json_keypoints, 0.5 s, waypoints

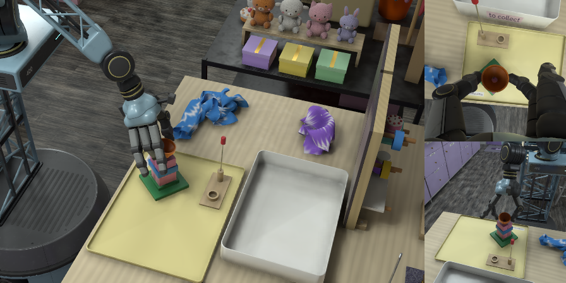R 652 -216 936, 43 -2 -90, 1 -100 3, 52, tips 0 -39 176, 30 102 174, 0 36 178, -30 94 176. Base. Camera 1040 -1297 2029, -17 71 -69, 97 25 2
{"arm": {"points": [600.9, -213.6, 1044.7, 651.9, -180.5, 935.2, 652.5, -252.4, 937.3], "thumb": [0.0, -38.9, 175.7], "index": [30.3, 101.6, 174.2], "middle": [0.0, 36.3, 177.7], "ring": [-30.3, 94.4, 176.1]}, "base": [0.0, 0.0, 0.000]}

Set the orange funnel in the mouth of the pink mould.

{"arm": {"points": [588.8, -215.3, 1037.8, 649.2, -189.7, 933.3, 649.5, -247.1, 935.2], "thumb": [0.0, -31.5, 174.3], "index": [30.3, 107.4, 169.7], "middle": [0.0, 24.5, 175.4], "ring": [-30.3, 94.0, 176.2]}, "base": [0.1, 0.0, 0.000]}
